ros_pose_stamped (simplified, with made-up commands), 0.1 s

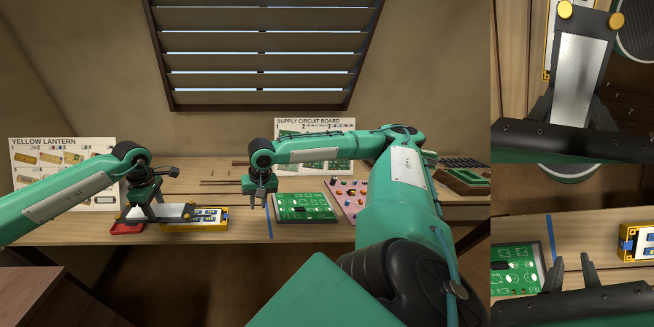R 410 -328 105, 0 0 -100, 51 86 0, 27. L 597 -41 111, 0 0 -100, -81 59 0, 57. Base. Camera 125 -56 547, 66 -50 -56, -61 -80 0
right_pose: {position: {x: 0.4101, y: -0.3283, z: 0.1052}, orientation: {x: 0.262, y: 0.965, z: 0.000, w: 0.001}}
right_gripper: {position: 0.0271}
left_pose: {position: {x: 0.5967, y: -0.0410, z: 0.1112}, orientation: {x: -0.455, y: 0.891, z: -0.001, w: 0.001}}
left_gripper: {position: 0.0574}
base: {forward: 0.0000, left: 0.0000, turn_left: 0.000}

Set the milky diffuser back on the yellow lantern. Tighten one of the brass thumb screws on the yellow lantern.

right_pose: {position: {x: 0.4064, y: -0.3321, z: 0.1061}, orientation: {x: 0.203, y: 0.979, z: -0.003, w: -0.001}}
left_pose: {position: {x: 0.5737, y: -0.0966, z: 0.1093}, orientation: {x: -0.454, y: 0.891, z: -0.003, w: 0.001}}
left_gripper: {position: 0.0524}
